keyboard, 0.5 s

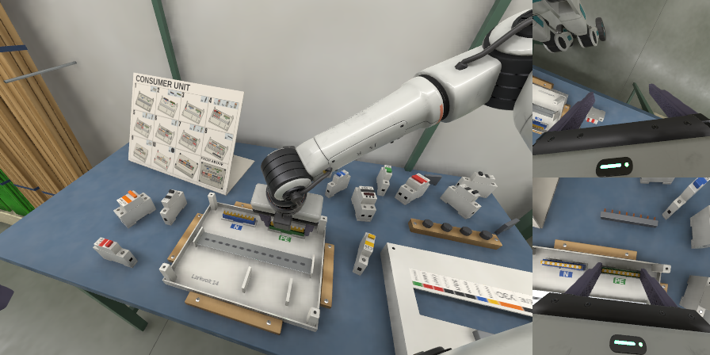R 53 446 322, 9 94 33, 96 0 -27, 89. L -425 310 86, 0 100 0, -95 0 -30, 128. Base. Camera 474, 0 66 75, 100 0 0

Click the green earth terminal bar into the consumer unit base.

R> r10 x9
